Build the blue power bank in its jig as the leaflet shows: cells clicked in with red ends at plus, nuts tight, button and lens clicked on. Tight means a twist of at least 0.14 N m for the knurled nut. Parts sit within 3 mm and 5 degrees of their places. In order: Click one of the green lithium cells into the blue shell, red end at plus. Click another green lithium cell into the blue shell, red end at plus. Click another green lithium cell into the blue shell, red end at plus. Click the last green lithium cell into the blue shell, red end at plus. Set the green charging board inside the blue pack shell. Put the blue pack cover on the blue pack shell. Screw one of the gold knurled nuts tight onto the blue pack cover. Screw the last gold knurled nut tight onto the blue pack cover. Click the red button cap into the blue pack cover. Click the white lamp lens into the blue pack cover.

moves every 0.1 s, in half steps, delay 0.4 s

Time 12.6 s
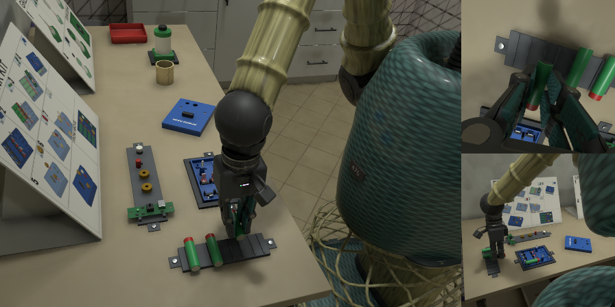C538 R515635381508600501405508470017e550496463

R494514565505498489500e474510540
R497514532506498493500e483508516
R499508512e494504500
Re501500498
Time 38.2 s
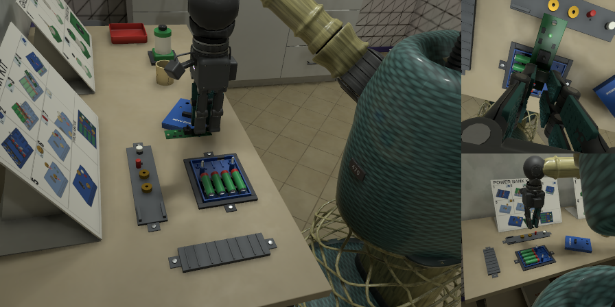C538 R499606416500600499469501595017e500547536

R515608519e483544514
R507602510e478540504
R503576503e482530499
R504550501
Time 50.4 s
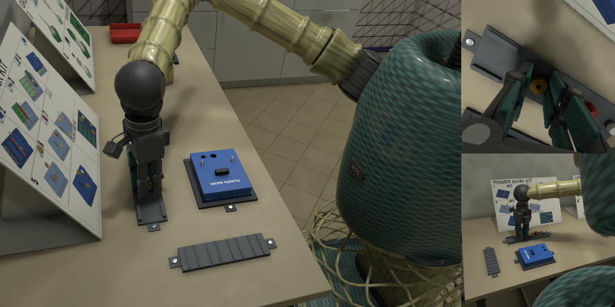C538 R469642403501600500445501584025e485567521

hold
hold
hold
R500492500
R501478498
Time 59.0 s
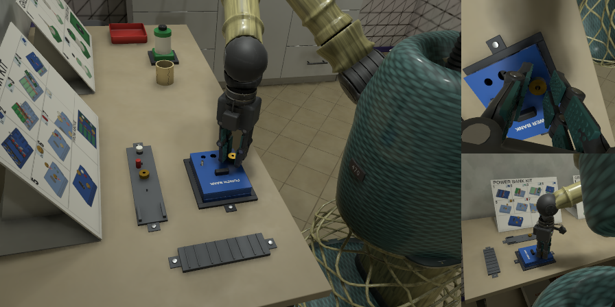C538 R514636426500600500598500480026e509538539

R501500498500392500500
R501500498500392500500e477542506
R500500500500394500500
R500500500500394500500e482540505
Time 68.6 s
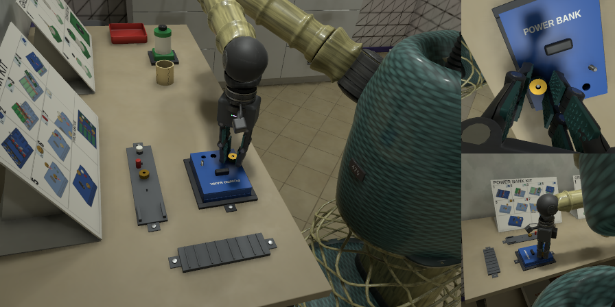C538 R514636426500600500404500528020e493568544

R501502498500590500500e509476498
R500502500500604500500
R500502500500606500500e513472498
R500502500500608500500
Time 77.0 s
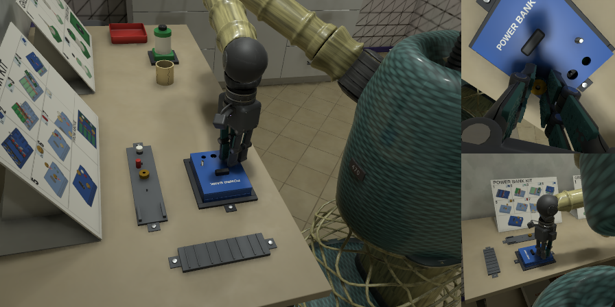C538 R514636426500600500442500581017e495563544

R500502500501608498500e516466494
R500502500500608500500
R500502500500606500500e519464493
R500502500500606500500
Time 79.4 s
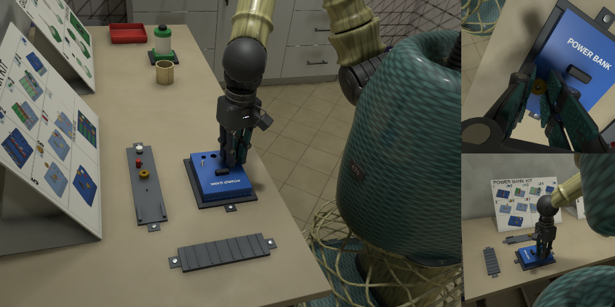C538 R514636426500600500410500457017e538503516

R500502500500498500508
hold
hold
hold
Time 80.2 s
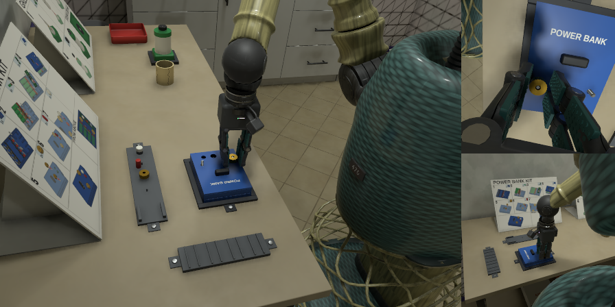C538 R514637426500600500402500481025e543499512

R500498500500398500500e441558552
R501498498500400500500e445560547
R501500498500400500500e447560541
R500500500500398500500
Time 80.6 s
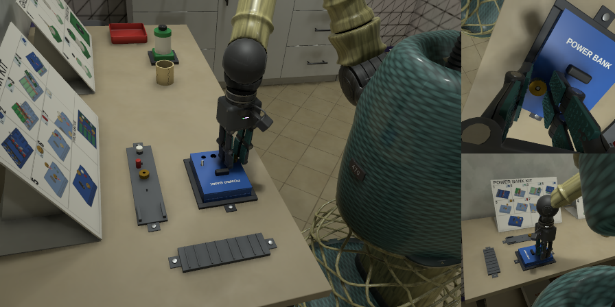C538 R514637426500600500419500442025e535505519

R502500501500400500500e456554531
R502500499500400500500e456556529
R500502500500400500500
R500500500500398500500e465550521
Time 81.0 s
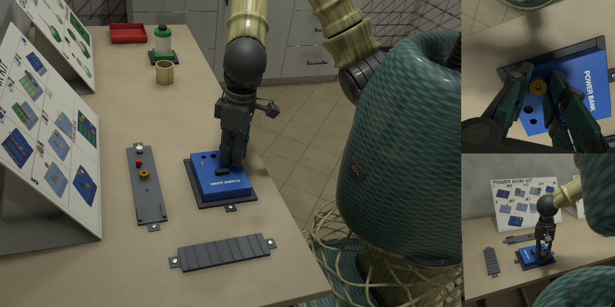C538 R514636426500600500481500402025e523518530

R501498498500398500500
R500500500500400500500e468548516
R500500500500400500500
R500500500500400500500e473546513
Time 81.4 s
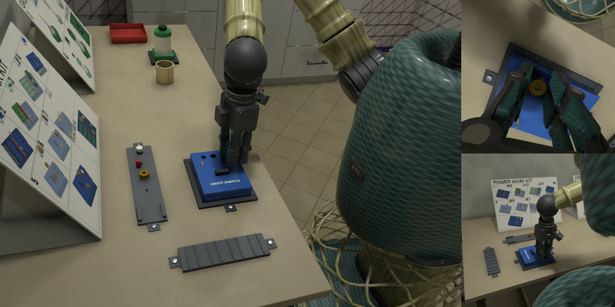C538 R514636426500600500552500415025e514529536

R501500498500398500500
R501500498500400500500e476542510
R500498500500430500500
R502500501500468500500
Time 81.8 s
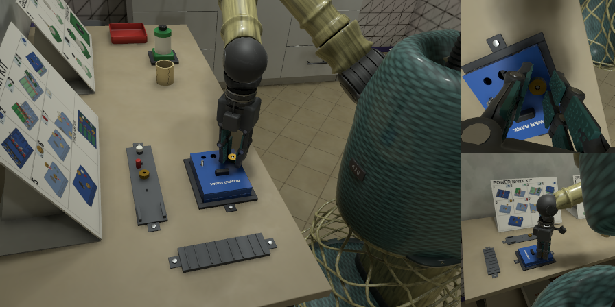C538 R514636426500600500596500473025e508539540

hold
hold
R500500500500502500474
hold
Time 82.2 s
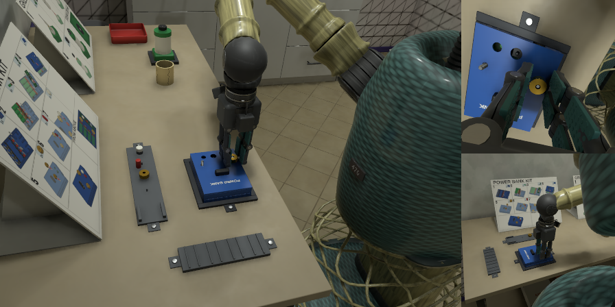C538 R514636426500600500592500539025e503547542

R500500500500500500500
hold
hold
R500500500500530500500
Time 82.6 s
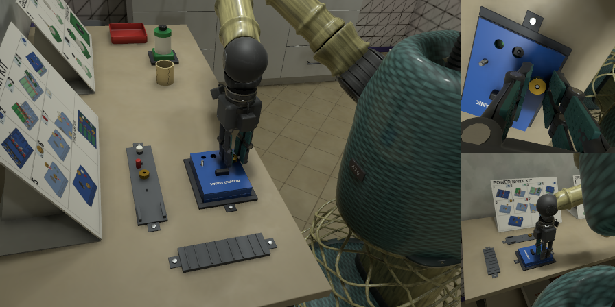C538 R514636426500600500591500541019e503547542

R500502500500570500500e514474494
R501502498500594500500e517466490
R501502498500602500500
R500502500500602500500e525458484
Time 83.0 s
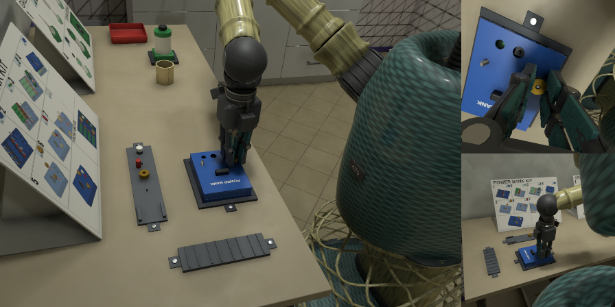C538 R514636426500600500591500542017e503547542

R500502500502602501500e525460484
R500502500502602501500
R500502500500602500500e531452478
R500502500500600500500
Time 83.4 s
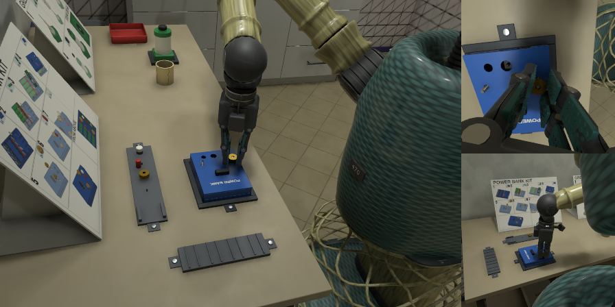C538 R514636426500600500598500482017e507540540

R500502500500600500500e534452475
R500502500500600500500
R500502500501598498500e541450468
R500502500502592501500e539452466
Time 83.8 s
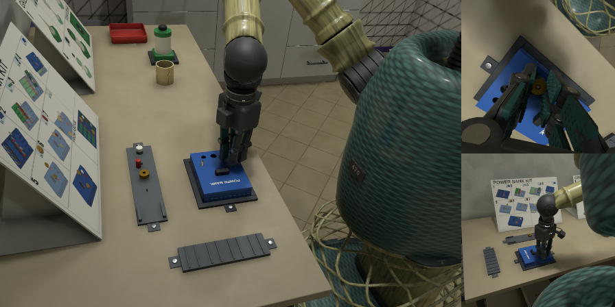C538 R514636426500600500559500419017e513531536

R500502500502588501500
R502502501500576500500
R502502501500564500500e533466474
R502500501500542500500
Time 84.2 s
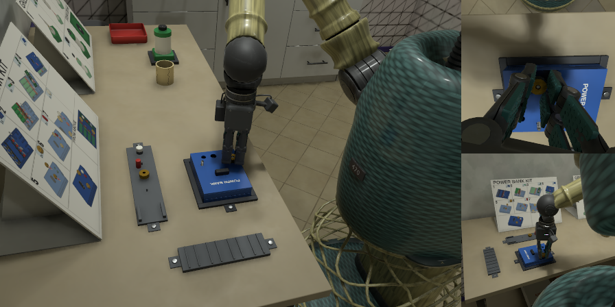C538 R514636426500600500491500400017e521520531

R501500502500520500500
hold
hold
R501500502500504500510
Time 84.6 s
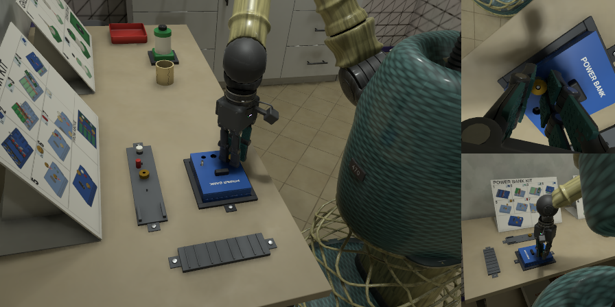C538 R514636426500600500438500422017e530511524

R501502502500504500509
hold
hold
R501494498
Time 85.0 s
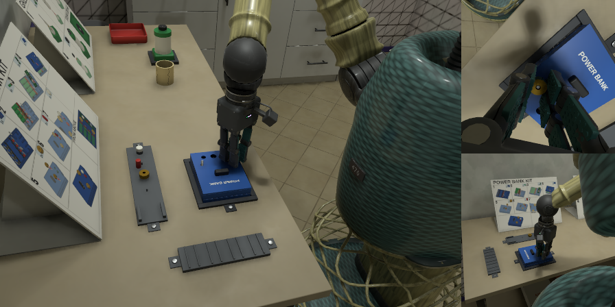C538 R514636426500600500435500424017e530510524

R501482498
R499474498500494500500
R491476495500474500500
R481484494500450500500e466534525
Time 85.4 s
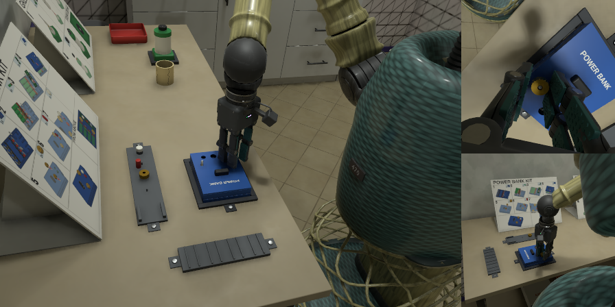C538 R514637426500600500434500425026e530510524

R463492491500424500500e444554529
R448494487500406500500e432566526
R440498485500398500500e432570520
R438500484500396500500e438568513
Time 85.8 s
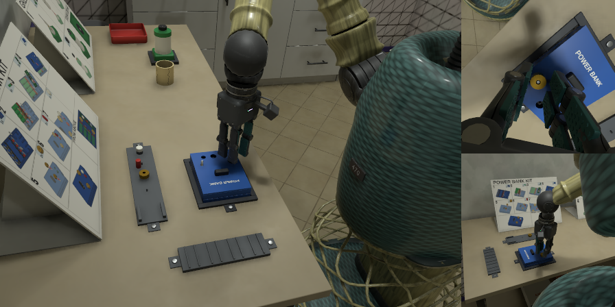C538 R514632426500600500440500420026e531511526

R440502485500398500500e443566509
R440504483499400502500e447562503
R440506483499402502500e452558501
R442506483499402502500e457554498
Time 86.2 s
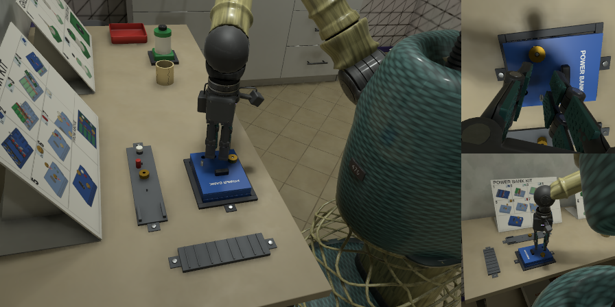C538 R504631423500600500500500400026e518523532

R442506483499400502500e459554497
R442506485499400502500e462552493
R442510485500402500500e465550492
R442512485500402500500e468546489
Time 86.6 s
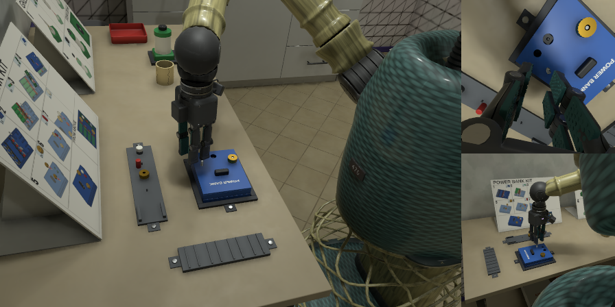C538 R490631420501600500568500427026e506537533

R444514484499402502500e468546489
R448514485499402502500e470546489
R460516488499416502500e477540493
R473516492499434502500e485530496
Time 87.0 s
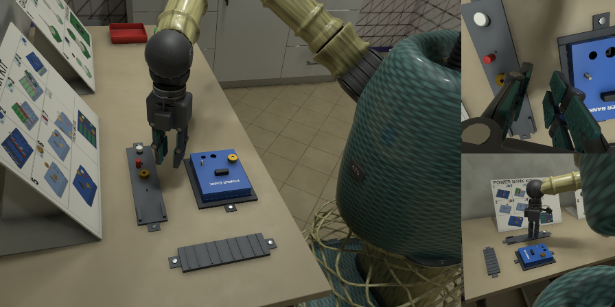C538 R476633416501600500600499500026e496551531

R488510497499460502500
hold
R502500501500496500500
hold
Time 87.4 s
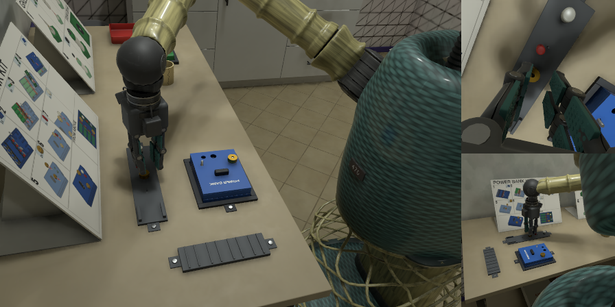C538 R466637414501600500579499561026e491559529

hold
R500514500
R500524500
R500524500
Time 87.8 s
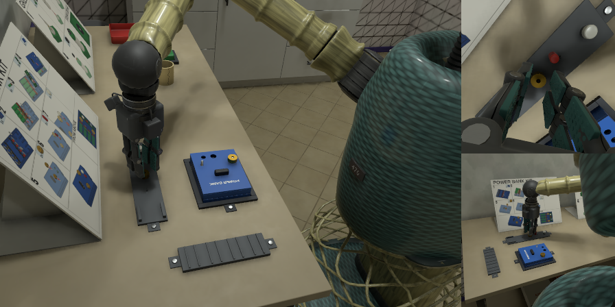C538 R465637414500600500571500571026e491560529

R500516500
hold
hold
hold
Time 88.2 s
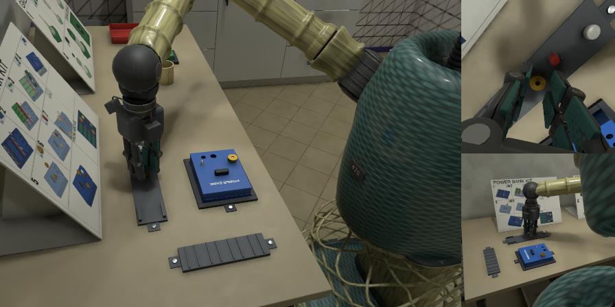C538 R465640414500600500571500571026e490561529

R500500500500500500474
hold
hold
hold
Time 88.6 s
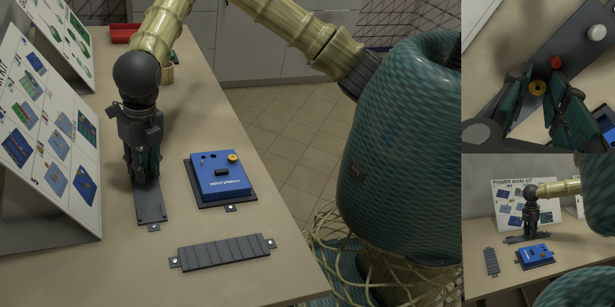C538 R465642414500600500571500571026e490561529

R501492498
R501478498
R504472499500490500500e503496505
R512474501500470500500e502504509
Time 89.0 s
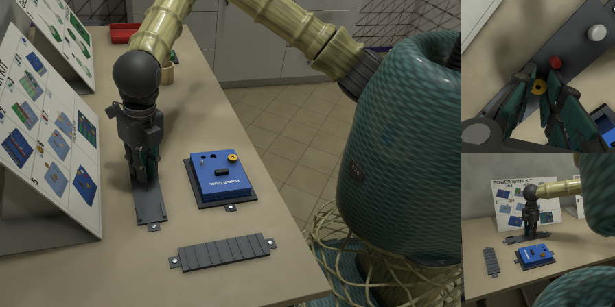C538 R465642414500600500571500571017e490561529

R525478507500442500500e502508515
R543474510500418500500e504508522
R559472511500402500500e505510526
R565476513500398500500e505512524
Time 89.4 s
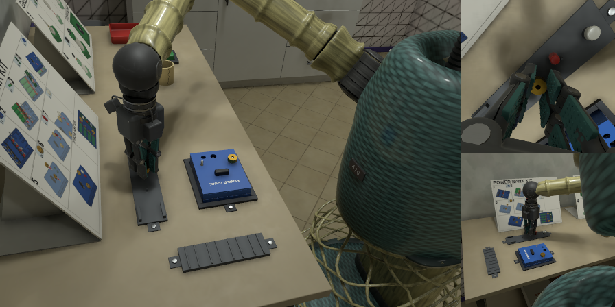C538 R466638414500600500563500577017e490561530

R566482515500398500500e504514522
R568484516501398498500e502514521
R570488516501398498500e501518519
R569494514501398498500e499520516
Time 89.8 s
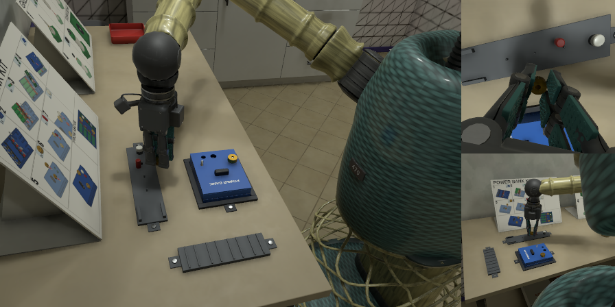C538 R475633416500600500510500599017e491562534

R557502512500408500500e499520512
R537508509500430500500e496518507
R520510504501456498500e495514503
R506506500501480498500
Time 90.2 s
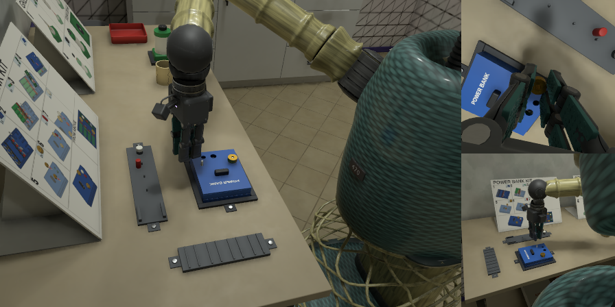C538 R490630419500600500439500579017e492565539

hold
hold
R501502498
R499508496
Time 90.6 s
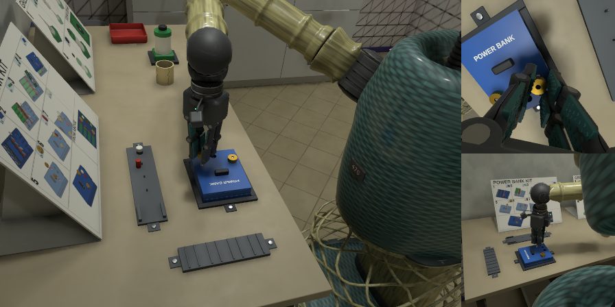C538 R497631421501600500410500544017e491569541

R499514498
R501516498
R500516500
R500514500
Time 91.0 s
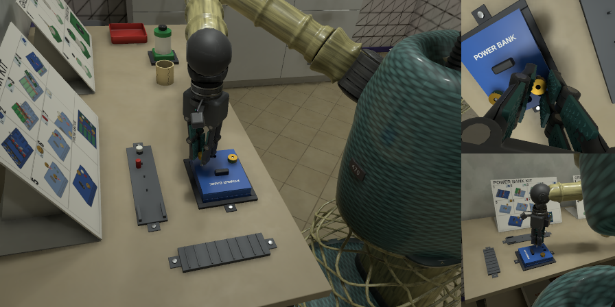C538 R497632421501600500410500544017e491569541

hold
hold
R501506498500544500500e502494499
R501506498500586500500
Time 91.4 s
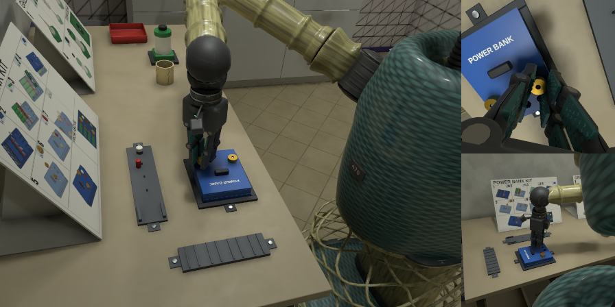C538 R497635421500600500410500544017e491570540

R501506498500604500500e509478498
R500506500500606500500
R500506500500606500500e509474496
R501506498500606500500
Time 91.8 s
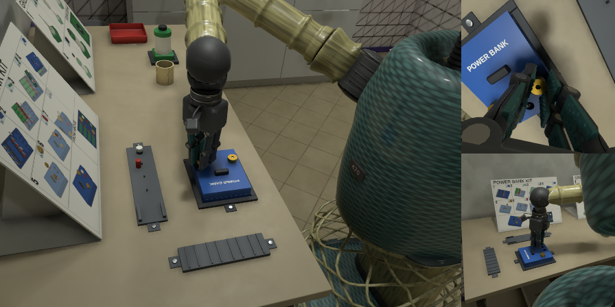C538 R497635421500600500427500569017e491568540

R501506498500606500500e510472495
R501506498501606498500
R500506500501606498500e512472495
R500506500500606500500
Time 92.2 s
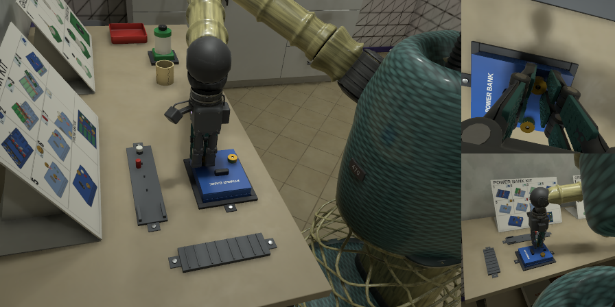C538 R497635421500600500487500599017e493564540

R500506500500606500500e514470494
R501506498500606500500
R501506498500608500500e515466490
R501506498500606500500
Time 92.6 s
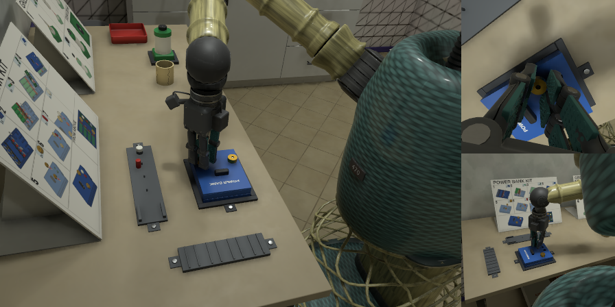C538 R497635421500600500560500580017e496557539

R500506500501606498500e518464489
R500506500501608498500e518464487
R500506500500606500500e519462485
R500506500500606500500
